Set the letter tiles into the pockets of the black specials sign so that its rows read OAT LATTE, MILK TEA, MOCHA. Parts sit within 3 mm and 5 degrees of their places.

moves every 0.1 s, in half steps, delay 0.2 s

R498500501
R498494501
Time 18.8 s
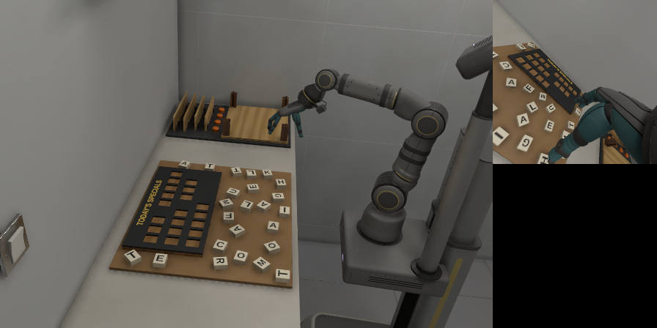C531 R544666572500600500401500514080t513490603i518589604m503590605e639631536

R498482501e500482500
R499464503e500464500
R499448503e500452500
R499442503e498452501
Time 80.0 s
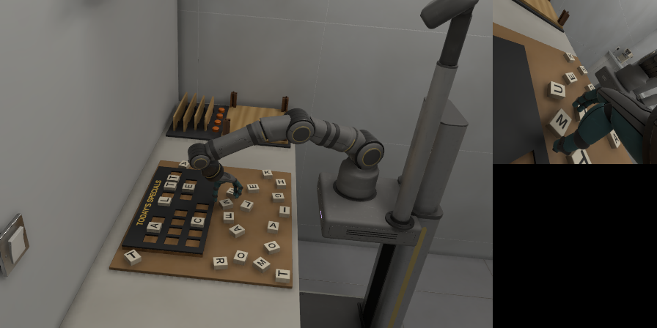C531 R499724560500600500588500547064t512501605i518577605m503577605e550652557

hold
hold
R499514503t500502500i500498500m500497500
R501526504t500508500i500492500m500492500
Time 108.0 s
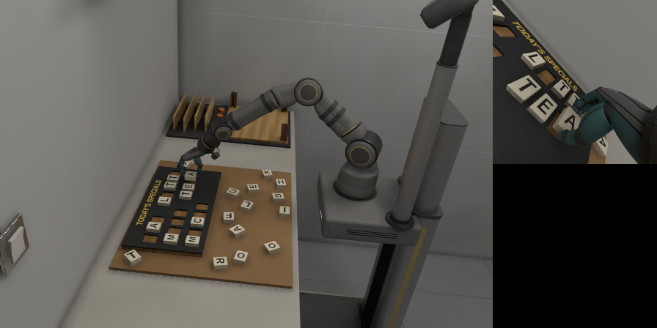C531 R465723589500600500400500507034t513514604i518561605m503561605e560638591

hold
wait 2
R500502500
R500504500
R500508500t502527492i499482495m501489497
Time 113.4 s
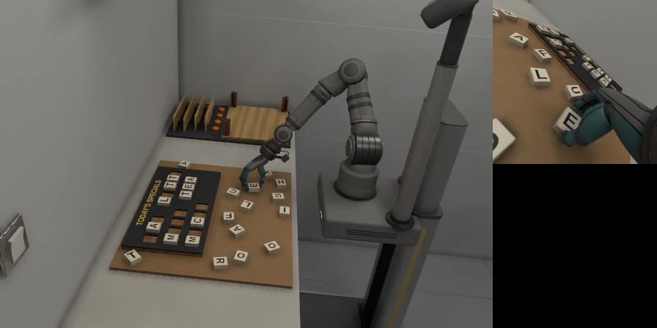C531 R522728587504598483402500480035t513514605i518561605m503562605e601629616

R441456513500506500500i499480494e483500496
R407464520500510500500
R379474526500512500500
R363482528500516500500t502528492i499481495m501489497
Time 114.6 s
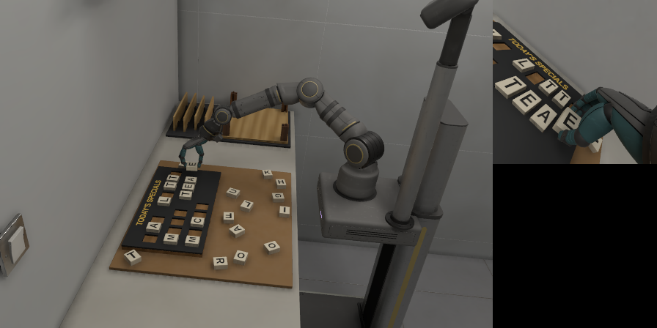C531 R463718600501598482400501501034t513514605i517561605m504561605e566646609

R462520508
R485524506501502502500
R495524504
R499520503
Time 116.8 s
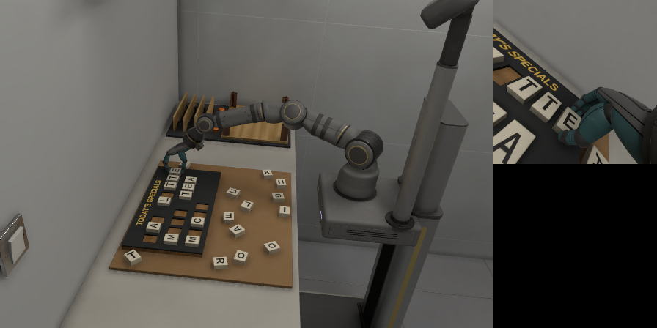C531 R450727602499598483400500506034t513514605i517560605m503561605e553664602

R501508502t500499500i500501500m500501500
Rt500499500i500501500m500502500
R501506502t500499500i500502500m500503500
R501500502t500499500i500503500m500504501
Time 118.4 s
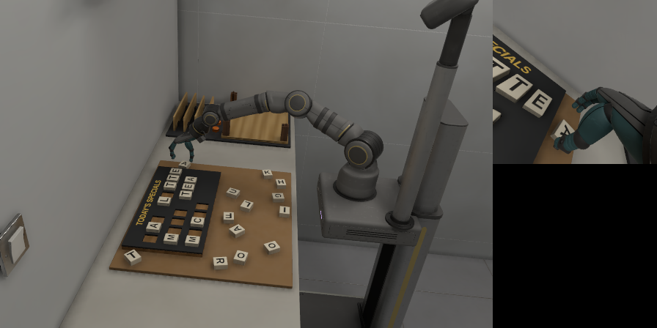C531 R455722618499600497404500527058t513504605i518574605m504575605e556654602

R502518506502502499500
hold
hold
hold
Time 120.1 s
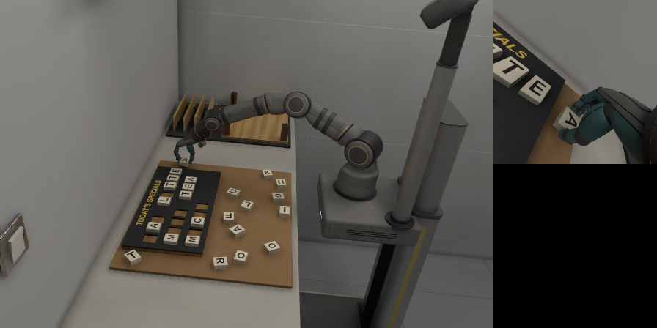C531 R457726620500600500404500528028t513518604i518558605m504559605e556654602

R538474390500414500500
R542480374500400500500
R544486366498396501500e517532543
R544492362497394499500e498548529
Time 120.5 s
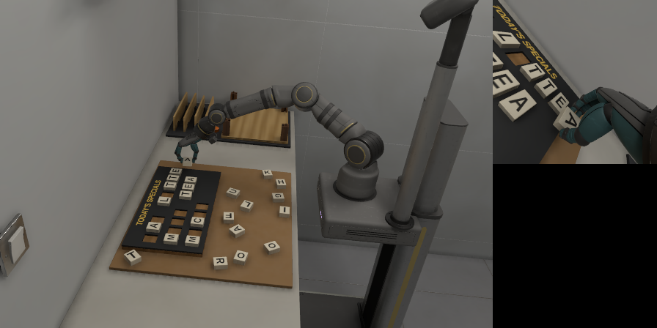C531 R462719606500600501400500491028t513518604i518558605m503559605e562648607

R545500364497394499500
R545508364497392499500
R544512366497396499500
R538512379497408499500
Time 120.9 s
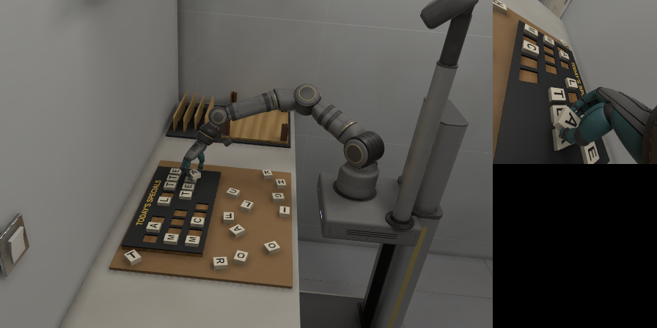C531 R470717580500600501428500431028t513518604i518558605m503559605e563655612

R532512401500424500500
R524514435500448500500
R514520464500472500500
R506522487499488498500
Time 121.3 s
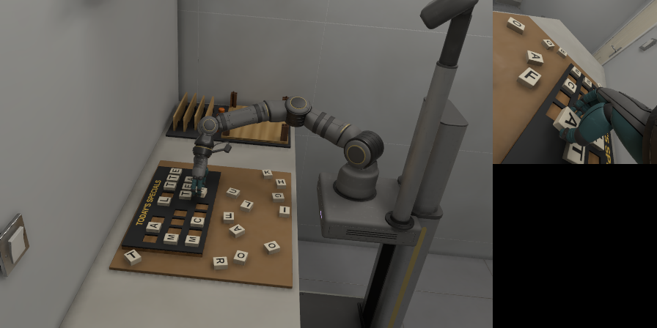C531 R477719558500600500481500402028t513518604i518558605m503559605e555663605

R501524497
R500522500500500500500
R501516502
R501508502
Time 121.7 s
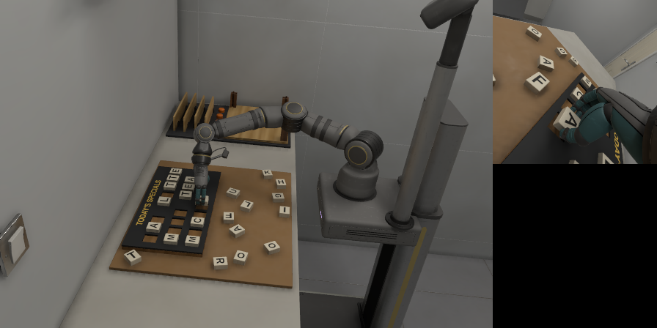C531 R479723553500600500494500400028t513518604i518558605m503559605e552666601

hold
R500500500
hold
hold
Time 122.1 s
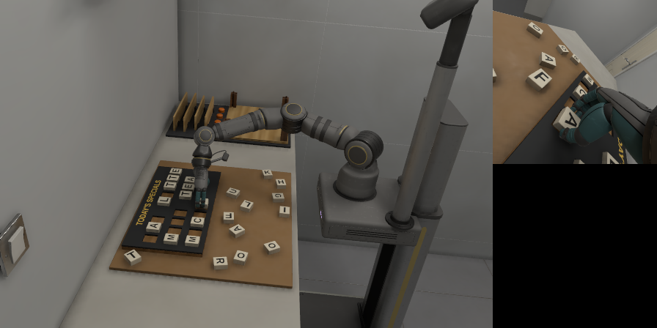C531 R479725553500600500494500400028t513518604i518558605m503559605e552667602

R500500500500502500500
R502502499500504500500
R502504499500504500500
R500504500500504500500
R501506502
R501508502
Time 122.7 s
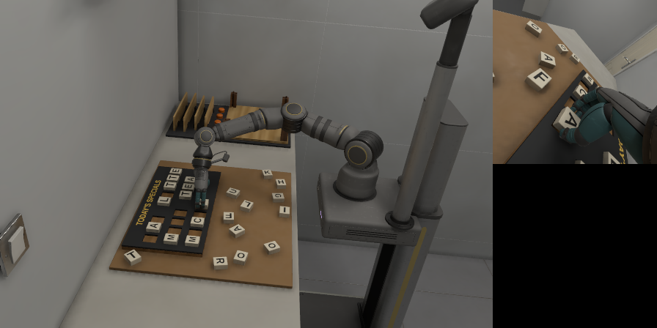C531 R479726553500600500492500400028t513518604i518558605m503559605e552666602

R501508502
hold
hold
hold
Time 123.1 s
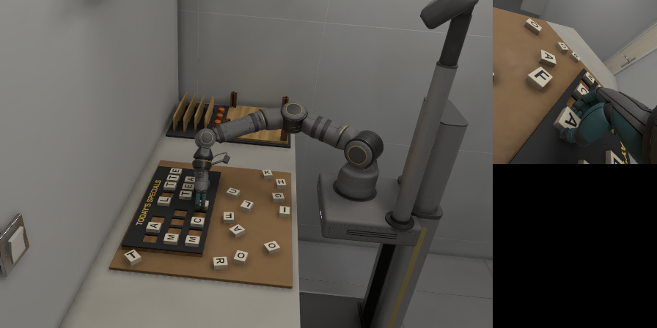C531 R479727553500600500491500400028t513518604i518558605m503559605e552667603

R500504500t502515496i499490497m500494498
Rt500501500i500499500m500499500
Rt500499500i500501500m500501500
Rt500499500i500502500m500502500
R501500502t500499500i500503500m500503500
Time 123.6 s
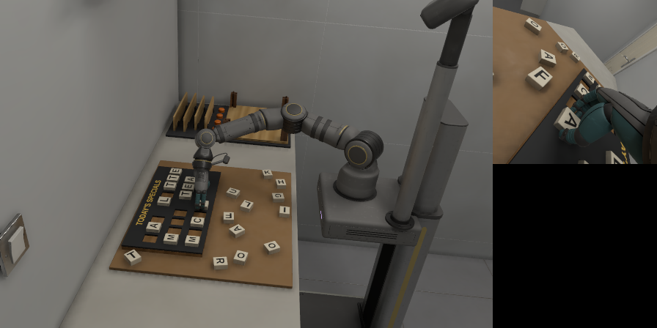C531 R479727553500600500491500400030t513515605i518558605m503558605e552667602

R501494502t500498500i500503500m500504500
R501480502t500493500i500510500m500510500
R502464499t500489500i500514500m500514500
R509462501500502500500t500487500i500515500m500514500
R521466505500504500500t500491500
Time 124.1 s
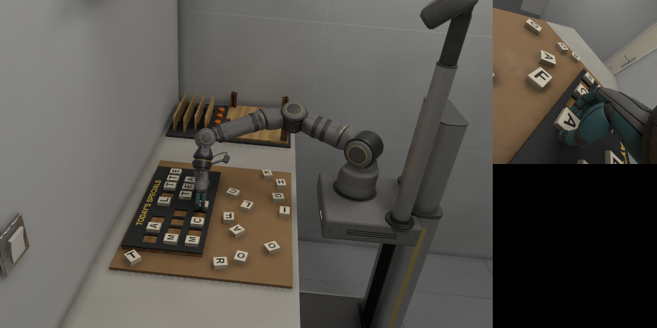C531 R479726553500600500491500400037t513513605i518563605m503564605e552666603

R552476512500512500500e545466553
R584484516500518500500t500499500
R618494522500526500500
R636502524500528500500
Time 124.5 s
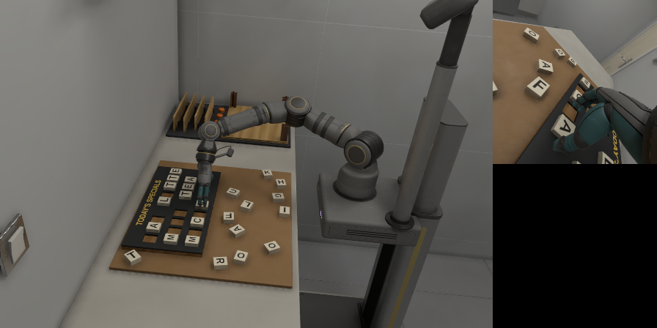C531 R482721553500600500489500401063t513501605i518577605m503577605e556661607

R631514521499528498500
R611524519497524499500
R573530512497516499500
R542528507499508498500
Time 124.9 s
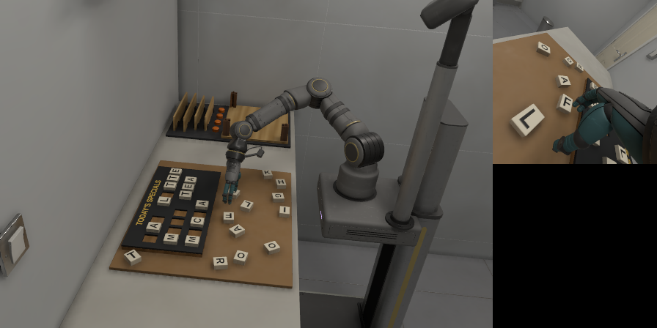C531 R507720558499600501470500404064t513501605i518577605m503578605e576648620

R516524502
R504518500
hold
hold
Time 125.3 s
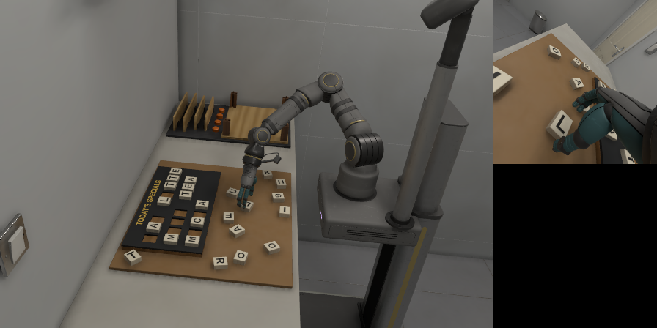C531 R517725560500600500463500407064t513501605i518577605m503578605e584645623

hold
R501514502t500502500i500497500m500497500
R501526502t500508500i500491500m500492500
R501524502t500511500i500487500m500488500
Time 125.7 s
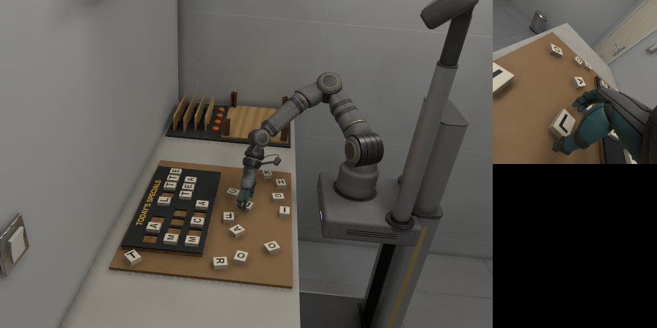C531 R517727560500600500463500407064t513501605i518577605m503578605e583645623

R498514501t500511500i500488500m500488500
Rt500510500i500489500m500488500
Rt500510500i500495500m500495500
R500492500t500498500i499500500
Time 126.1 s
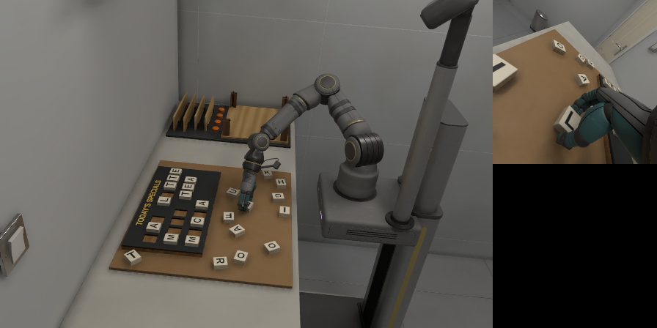C531 R517731560500600500463500407040t513512605i518564605m503565605e582647623

R500480500t501509499i499494499m500497499
R497466499t502520495i499486496m500493497
R490456497500506500500t502530491i500481494m501490496
R469452487500520500500i500482495m501491497
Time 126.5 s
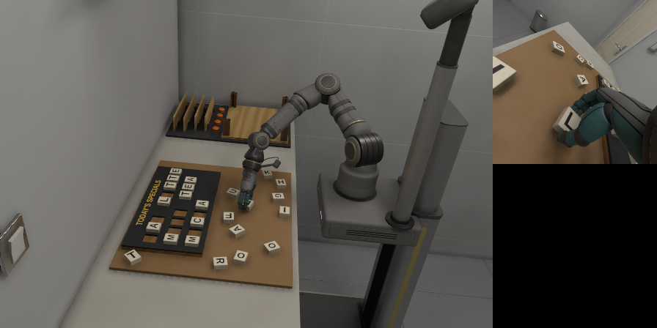C531 R517729560500600500463500407036t513513605i517562605m503562605e582646623

R444454473500536500500t502530490i499480494m500489497
R411464455499556498500t502530491
R387476444499574498500
R371484435500584500500e425438349
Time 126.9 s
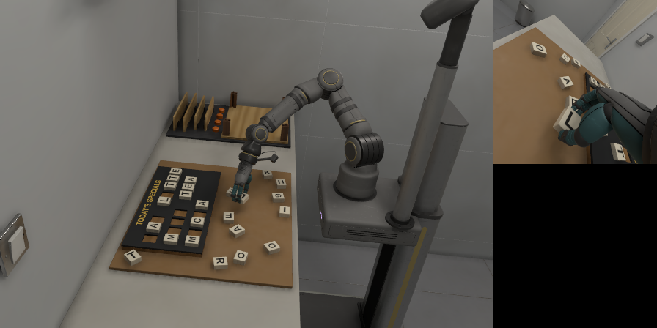C531 R510720557500600500449500414034t513515604i517561605m503562605e582640619

R364488433501586502500e427460333
R364496433501586504500e429490332
R365502435501586504500e434520334
R378504441502580506500e442544353
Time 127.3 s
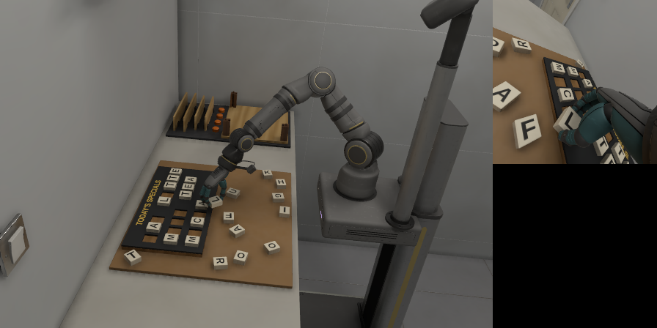C531 R486718545503600500413502451034t513514604i517561605m503561605e568630594

R394506449502568506500
R426512465501548504500
R458518480501530504500
R483524494
